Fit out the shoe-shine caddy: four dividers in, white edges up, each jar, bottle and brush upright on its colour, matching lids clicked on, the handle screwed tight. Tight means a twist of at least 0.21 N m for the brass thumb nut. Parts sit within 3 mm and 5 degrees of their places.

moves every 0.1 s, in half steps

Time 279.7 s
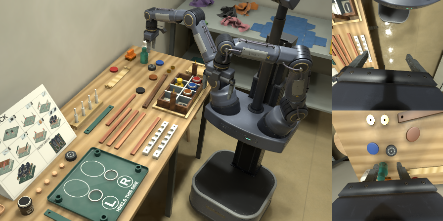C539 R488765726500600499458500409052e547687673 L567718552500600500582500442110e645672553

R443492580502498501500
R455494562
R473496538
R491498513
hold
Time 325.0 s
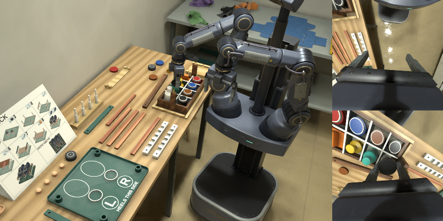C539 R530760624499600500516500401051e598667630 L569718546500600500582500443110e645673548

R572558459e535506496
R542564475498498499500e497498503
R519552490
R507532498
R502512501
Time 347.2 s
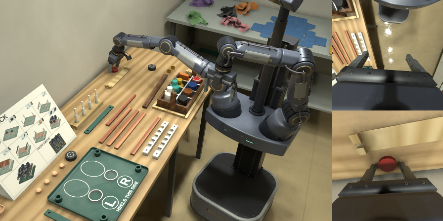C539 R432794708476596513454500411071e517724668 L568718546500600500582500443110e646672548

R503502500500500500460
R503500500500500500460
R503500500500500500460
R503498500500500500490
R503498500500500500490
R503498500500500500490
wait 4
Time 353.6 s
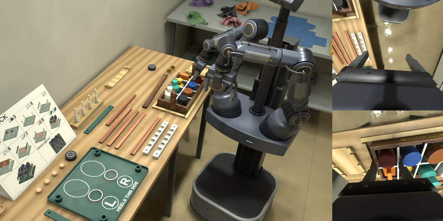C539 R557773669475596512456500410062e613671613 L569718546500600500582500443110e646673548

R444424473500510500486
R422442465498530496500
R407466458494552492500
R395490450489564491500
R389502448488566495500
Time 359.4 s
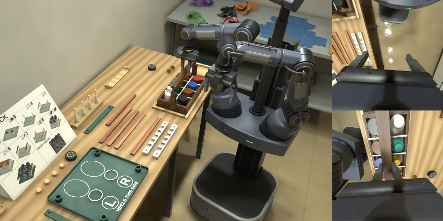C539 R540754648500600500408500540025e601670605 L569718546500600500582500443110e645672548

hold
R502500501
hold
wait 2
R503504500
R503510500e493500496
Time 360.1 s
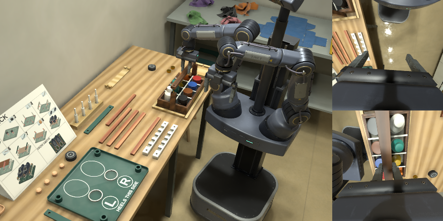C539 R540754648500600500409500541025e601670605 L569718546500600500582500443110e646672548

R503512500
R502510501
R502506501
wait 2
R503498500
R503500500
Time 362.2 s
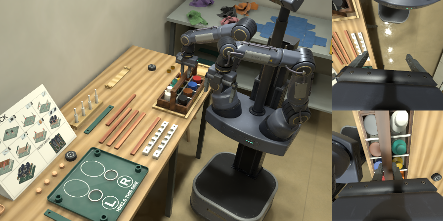C539 R540762648500600500409500541032e598669607 L569718546500600500582500443110e646672548

hold
hold
R503498500
R503490503
R502468507
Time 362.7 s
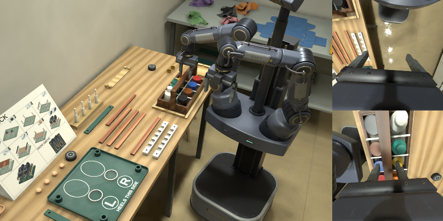C539 R540760649500600500409500541044e598669607 L568718546500600500582500443110e646672548

R496454520500494500500
R485460548500478500500
R476480577500456500504
R471508596500428500500
R468528599500410500500
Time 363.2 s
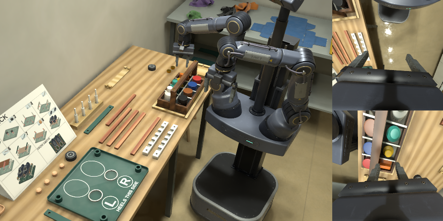C539 R534756666500600500400500501044e592667619 L568718546500600500582500443110e646672548

R468538599501404498500e429494584
R469542602503402500500e418502575
R470544600502402501500
R470544598500402500500
R470548598500400500500
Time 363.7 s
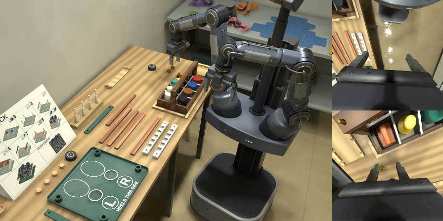C539 R525767693501600499439500420048e570668640 L568718546500600500582500443110e646672548

R472556589502404501500
R475568579502404501500
R481574563502412501500
R490564536502432501500
R497546516500454503500
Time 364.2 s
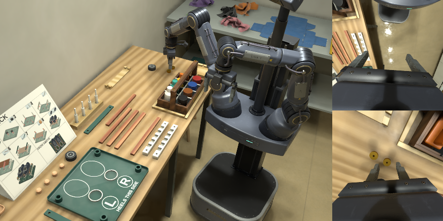C539 R520785709501600500511500401048e550678654 L568718546500600500582500443110e646672548

R502522504500480503500
hold
R501498498
hold
R500502500
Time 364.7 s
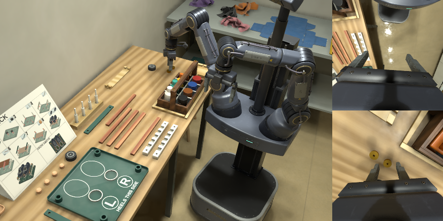C539 R520787709500600500516500401048e549679655 L568718546500600500582500443110e646672548

R499514502
R499524502
R500526500
R500522500
R500516500e498506512
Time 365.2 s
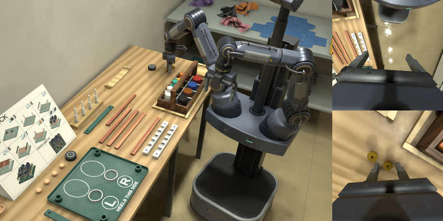C539 R519793709500600500516500401048e547682657 L568718546500600500582500443110e646672548

R500510500500498500460
R503504500500498500460
R503502500500500500460
R503500500500500500460
R502500501502500501473
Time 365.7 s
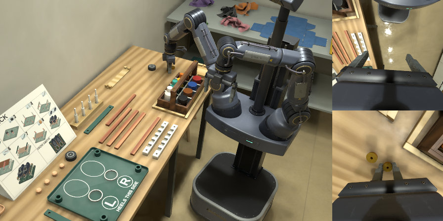C539 R519794709500600500517500401025e546682659 L568718546500600500582500443110e646672548

hold
hold
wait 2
R504472498
R512440495500498500500
R531410482500482500500
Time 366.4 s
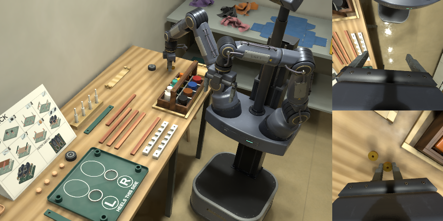C539 R520788709500600500517500401025e550679656 L568718546500600500582500443110e646672548

R551398467500460500500
R572398456498432499500
R582406449498408499500
R586416445498398499500
R589418442498394499500
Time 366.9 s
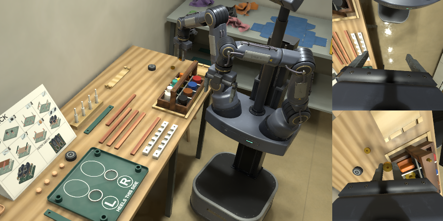C539 R538762697499600500575501434025e572667636 L568718546500600500582500443110e646672548

R588428443498400499500
R584444448500408497500e593498434
R561478462500430497500e565504458
R537506479498454499500e537504484
R516514490498476499500e514500499
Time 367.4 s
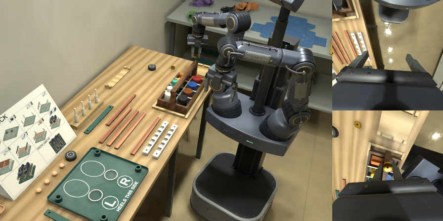C539 R556752685500600500600500501025e593666622 L569718546500600500582500443110e645672548

R505508497500492500500
hold
hold
hold
R502506501
R500512500
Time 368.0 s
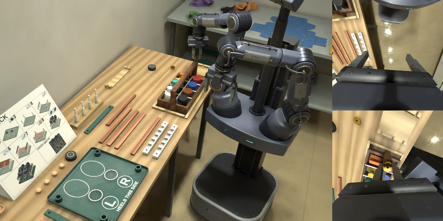C539 R556754685500600500600500505025e594666623 L569718546500600500582500443110e646672548

R500514500
R502512501
R502506501
hold
hold
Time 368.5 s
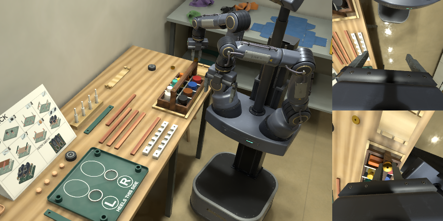C539 R556757685500600500600500505025e593666624 L569718546500600500582500443110e646672548

R503498500500520500500
R503498500500544500500
R503498500500574500500e473500485
R503498500500598500500
R501498498500610500500
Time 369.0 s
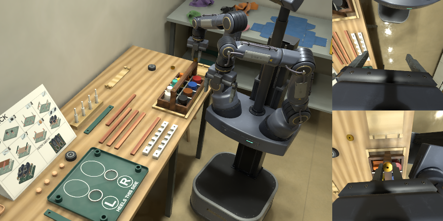C539 R556757685500600500589500454025e588666621 L568718546500600500582500443110e646672548

R501498498500610500500e466502481
R501498498500610500500
R503498500500612500500e484502491
R502498501502614501500e498500499
R502498501502612501500
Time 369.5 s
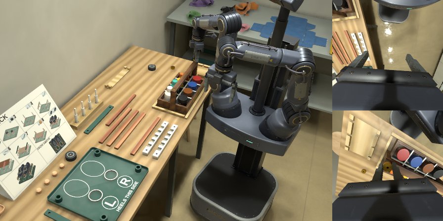C539 R556757685500600500504500400025e582666618 L568718546500600500582500443110e646672548

R502498501502610501500e497500497
R502498501500610500500e506500500
R502498501502612501500e509500502
R502498501502610501500e504500498
R502498501500610500500e498500499
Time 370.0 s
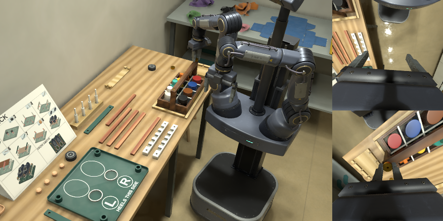C539 R556757685500600500416500446025e582666618 L569718546500600500582500443110e646672548

R502498501500614500500e500500500
R502498501500614500500e500500500
R502498501500612500500e497500497
R502498501500612500500e498500499
R503498500500614500500e504500501
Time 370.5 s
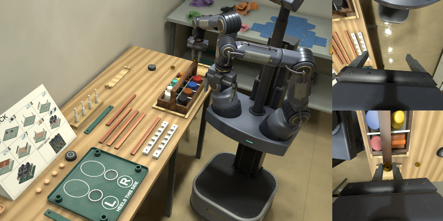C539 R556757685500600500412500547025e582667618 L568718546500600500582500443110e646672548

R503498500500612500500e503500500
R503498500500614500500e498500499
R503498500501614498500e498500499
R503498500500610500500e500500500
R503498500500614500500e498500499
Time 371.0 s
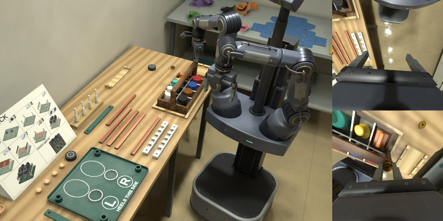C539 R556757685500600500498500600025e582667618 L568718546500600500582500443110e646672548

R503498500500606500515e500500500
R503498500500586500500
R503498500500554500500
R503498500500512500500
R502500501500468500500
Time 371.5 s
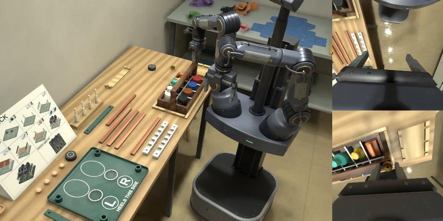C539 R556757685500600499556500583040e581667618 L568718546500600500582500443110e646672548

R502500501500428500500
R503498500500400500500
R501498498500388500500
R503498500500386500500
R502498501500388500500
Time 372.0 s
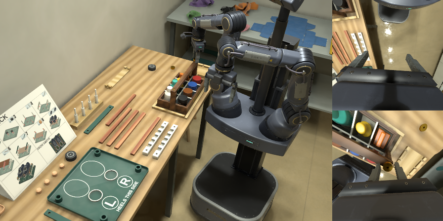C539 R556757685500600500471500596040e588666621 L568718546500600500582500443110e646672548

R502500501500390500500
R503500500500388500500
R503498500500388500500
R503498500500386500500
R502498501500386500500
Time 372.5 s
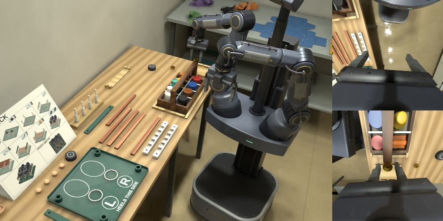C539 R556757685500600501402500522040e600667628 L569718546500600500582500443110e645672548

R502500501498386499500
R502500501498388499500
R502498501500390500500
R503498500500388500500
R501498498500386500500
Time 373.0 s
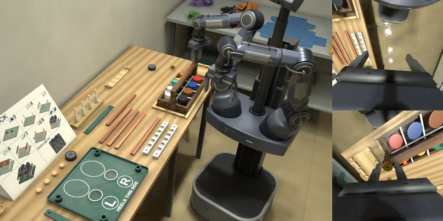C539 R556757685500600500427500432040e613671639 L569718546500600500582500443110e645672548

R501498498500388500500
R502498501500386500500
R502500501500390500500
R500500500500390500500
R501498498500386500500
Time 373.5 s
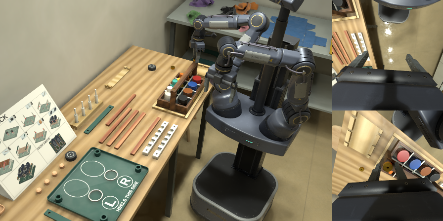C539 R556757685500600499534500406040e627681655 L569718546500600500582500443110e645672548

R503498500502388501500
R502500501502388501500
R500500500501388498500
R501498498501392498460
R501498498500414500500
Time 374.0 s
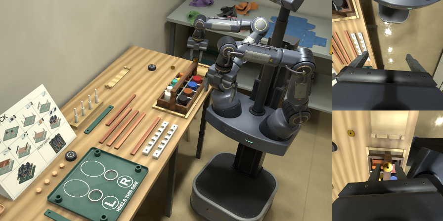C539 R556757685500600500599500484040e634697673 L569718546500600500582500443110e646672548

R501500498500446500500
R501500498500474500500
hold
R500498500500498500500
hold
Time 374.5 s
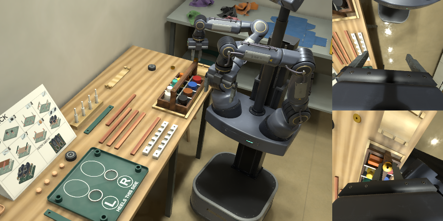C539 R556757685500600500600500510026e634701677 L569718546500600500582500443110e646672548

hold
hold
R501498498500520500500
R501500498500544500500
R501500498500572500500
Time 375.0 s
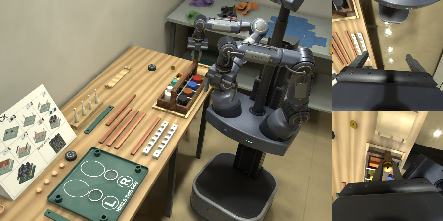C539 R556757685500600500599500487026e634698675 L569718546500600500582500443110e646672548

R501500498500596500500
R500500500500608500500
R500498500500610500500
R500498500500610500500e472448437
R500498500500608500500
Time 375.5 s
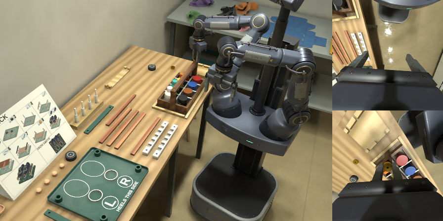C539 R556757685500600500541500409025e628683658 L569718546500600500582500443110e646672548

R500498500500612500500
R500498500500610500500
R500498500500612500500
R500498500500610500500
R502498501500610500500
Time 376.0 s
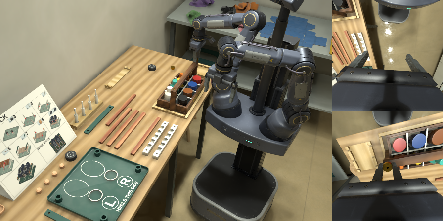C539 R556757685500600500442500419025e616672641 L569718546500600500582500443110e646672548

R502498501500608500500
R502498501500610500500
R502498501500612500500
R502498501500610500500
R502498501500610500500
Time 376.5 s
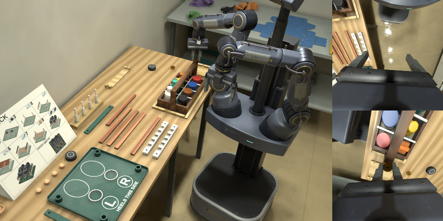C539 R556757685500600500400500509025e602667629 L569718546500600500582500443110e646672548

R502498501500612500500
R502498501501612498500
R502498501501610498500
R502498501500606500515
R502498501500586500500
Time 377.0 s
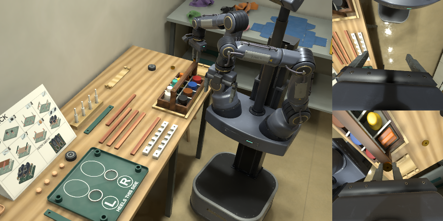C539 R556757685500600500454500589025e590666623 L568718546500600500582500443110e646672548

R503498500500552500500
R503498500500508500500
R503498500500468500500
R503500500500428500500
R503500500500400500500
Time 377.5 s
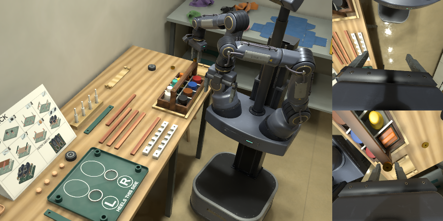C539 R556757685500600500435500576040e591666623 L568718546500600500582500443110e646672548

R502498501500390500500
R502498501500388500500
R503498500500388500500
R503498500500388500500
R503500500500388500500
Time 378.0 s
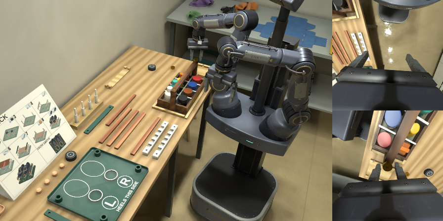C539 R556757685500600500402500481040e603667630 L569718546500600500582500443110e646672548

R502500501500386500500
R502498501500386500500
R503498500501386498500
R501498498501388498500
R501500498500386500500
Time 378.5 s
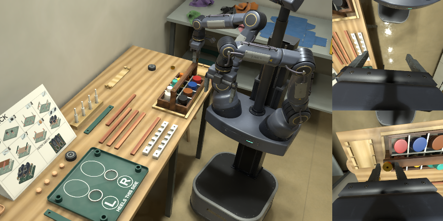C539 R556757685500600500470500405040e617673642 L569718546500600500582500443110e646672548

R502500501500386500500
R502498501500390500500
R500498500500390500500
R501500498500388500500
R503500500501390498500
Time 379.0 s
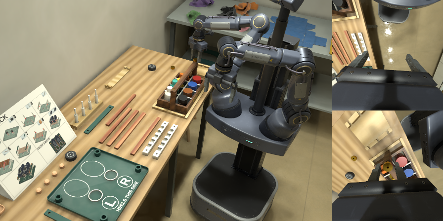C539 R556757685500600500568500427040e629685660 L569718546500600500582500443110e646672548

R501498498501388498500
R500498500500386500500
R502500501500386500500
R502500501500386500500e507570569
R501498498500386500500
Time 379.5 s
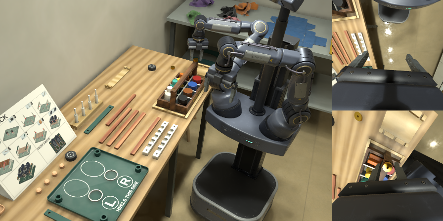C539 R556757685500600500597500525040e634702678 L569718546500600500582500443110e646672548

R501498498500388500500e497548544
R501500498501392498460e495530527
R501500498501416498500e498508509
R501498498500444500500e500500500
R501498498500472500500
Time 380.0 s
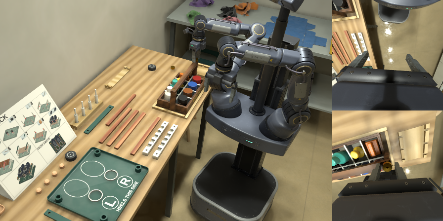C539 R556757685500600500552500585034e633709685 L569718546500600500582500443110e646672548

hold
hold
R503500500500500500500
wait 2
R503500500500520500500
R503500500500544500500
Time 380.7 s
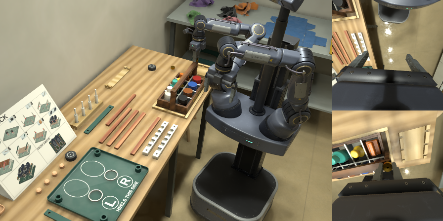C539 R556757685500600500552500585025e634708684 L569718546500600500582500443110e646672548

R503500500500574500500
R503500500500598500500
R503500500500612500500
R503500500500614500500
R501500498500616500500
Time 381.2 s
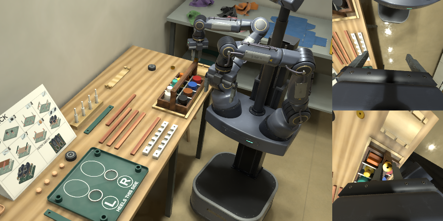C539 R556757685500600500599500510025e633694671 L569718546500600500582500443110e646672548

R501500498500616500500
R500500500500612500500
R500500500500612500500
R500500500502614501500
R500500500500610500500
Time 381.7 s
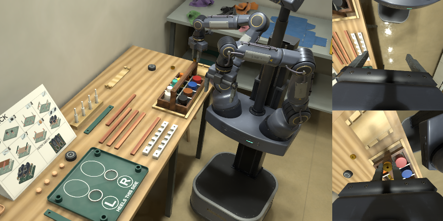C539 R556757685500600500556500417025e624679652 L569718546500600500582500443110e646672548

R500500500500612500500
R500500500500612500500
R500500500500614500500
R500500500500612500500
R500500500500612500500
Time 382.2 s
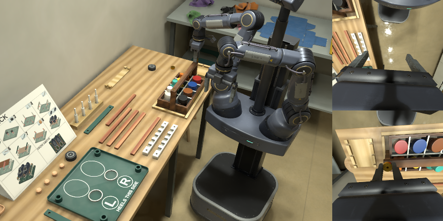C539 R556757685500600500454500411025e610670636 L569718546500600500582500443110e646672548

R502500501500610500500
R502500501500612500500
R502500501500614500500
R502500501500612500500
R502500501501612498500
